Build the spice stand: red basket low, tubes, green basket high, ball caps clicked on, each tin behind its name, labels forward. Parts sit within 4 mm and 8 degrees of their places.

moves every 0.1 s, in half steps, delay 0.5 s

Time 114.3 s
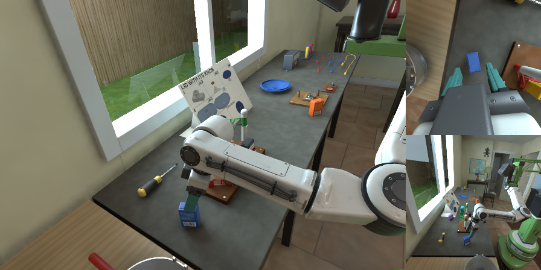C533 R474631366466594505516500599057e562581316

R500502500500500500460
R500498500500500500460
R500498500500500500466
R500500500
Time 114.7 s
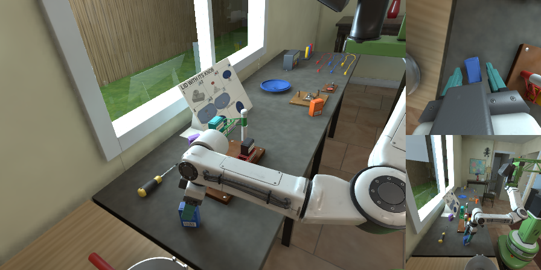C533 R471640367466594505516500599056e561584319

hold
hold
hold
R501490502500502500500
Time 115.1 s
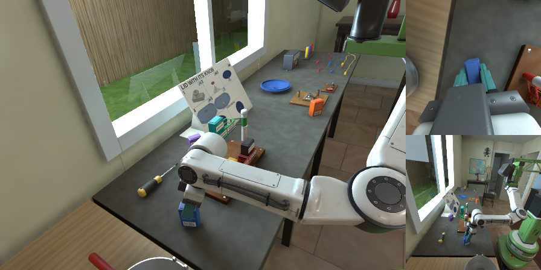C533 R471641367466594506516500599032e561585320

R501476506500506500500
R504452514500516500500e491472489
R508430528500528500500
R511408540500544500500
R513396553500556500500
R516390558500562500500e469444500
R519388561500564500500e465440505
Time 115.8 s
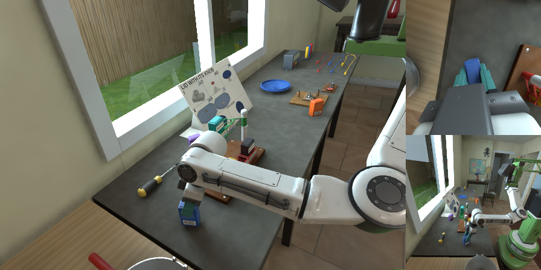C533 R471638368466594507519500598032e560582319

R519390561500564500500e464438510
R519394561502564499500
R519408561502566499500
R521428562500568500500
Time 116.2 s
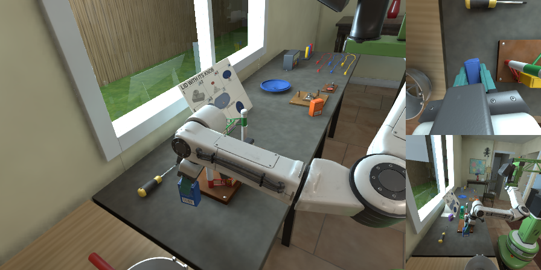C533 R474618377470594517551500586032e555572317

R521450562500570500500
R521468562500572500500e465478542
R522482564500572500500e465480547
R522490564500572500500e465486554
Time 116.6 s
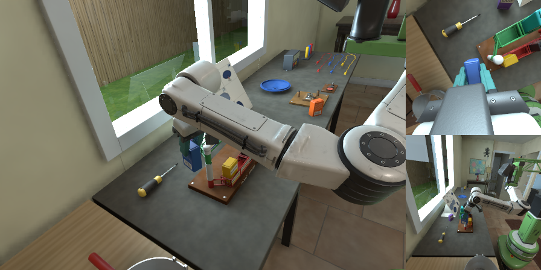C533 R478595390482594529585500553032e547560321

R522496559500570500500e468490555
R519500554500564500500e470492555
R516514542501550502500e478500544
R511532530501536502500
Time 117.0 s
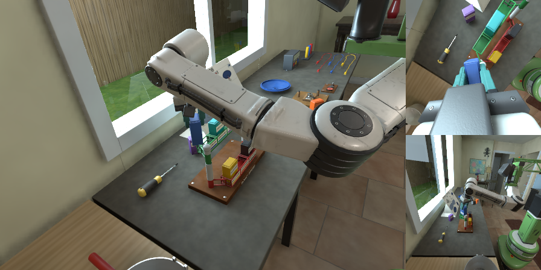C533 R482586403499594534600500503032e539555331

R507546515500522500500
R502546508500510500500
R501538502
R500526500
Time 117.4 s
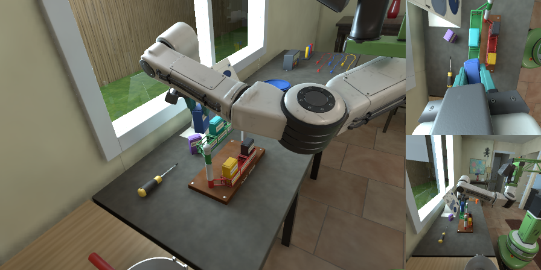C533 R487585416515594531589500455032e533553342

hold
R500502500
hold
hold
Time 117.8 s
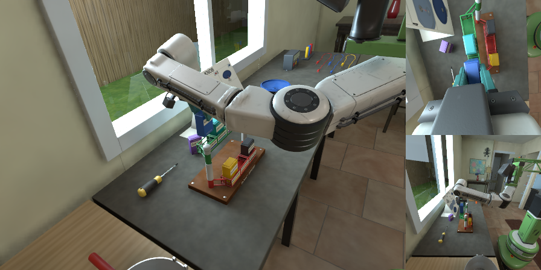C533 R488594419519594528582500443032e533558345

R502506499
R502514499499500498500
R499524498
R500530500
R502536499
